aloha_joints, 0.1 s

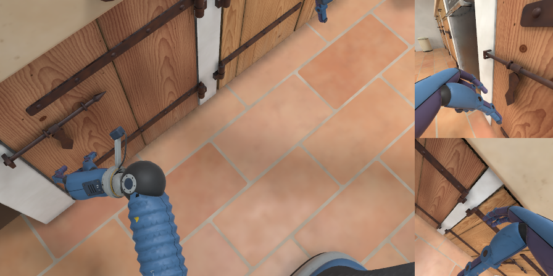R joints 44 53 -37 117 38 -79 44, 708 -325 692, 0 0 -100, 100 0 0, 116, tips 15 -27 139, 23 111 142, 6 111 142, -11 111 137. L joints 23 12 -26 91 -36 -73 122, 807 214 447, 67 -8 -74, -21 -98 -8, 35, tips 15 -6 144, 15 -76 142, 6 -35 80, -9 -32 71. Torso joints 220. Camera 393 182 1427, 26 -22 -94, -65 -76 0
[0.398, 0.203, -0.452, 1.582, -0.631, -1.273, 2.126, 0.30, 0.015, -0.006, 0.144, 0.015, -0.076, 0.142, 0.006, -0.035, 0.080, -0.009, -0.032, 0.071, 0.769, 0.922, -0.654, 2.040, 0.663, -1.382, 0.776, 1.00, 0.015, -0.027, 0.139, 0.023, 0.111, 0.142, 0.006, 0.111, 0.142, -0.011, 0.111, 0.137, 0.220]

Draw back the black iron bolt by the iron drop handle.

[0.462, 0.194, -0.510, 1.485, -0.645, -1.325, 2.317, 0.29, 0.014, -0.006, 0.144, 0.015, -0.076, 0.142, 0.006, -0.034, 0.080, -0.009, -0.032, 0.070, 0.762, 0.942, -0.644, 2.036, 0.679, -1.364, 0.766, 1.00, 0.015, -0.027, 0.139, 0.023, 0.111, 0.142, 0.006, 0.111, 0.142, -0.011, 0.111, 0.137, 0.220]
